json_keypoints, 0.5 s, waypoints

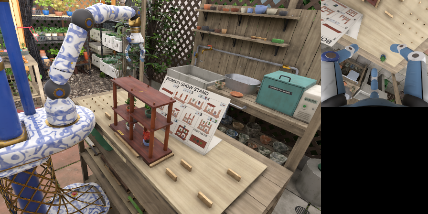R 532 27 355, 3 -15 -99, 0 99 -15, 84, tips 0 -50 146, 43 25 147, -44 25 146. Base. Camera -131 -947 640, 60 66 -46, 76 -64 8
{"arm": {"points": [528.9, 44.4, 473.8, 532.1, -24.6, 362.7, 531.9, 78.3, 347.5], "thumb": [0.0, -50.3, 146.4], "index": [42.8, 24.9, 146.5], "middle": [-43.5, 25.0, 146.5]}, "base": [0.0, 0.0, 0.000]}

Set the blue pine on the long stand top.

{"arm": {"points": [624.0, 105.5, 395.7, 632.6, 41.4, 282.0, 632.3, 144.8, 271.3], "thumb": [0.0, -50.6, 146.5], "index": [42.9, 25.0, 146.5], "middle": [-43.7, 25.2, 146.5]}}
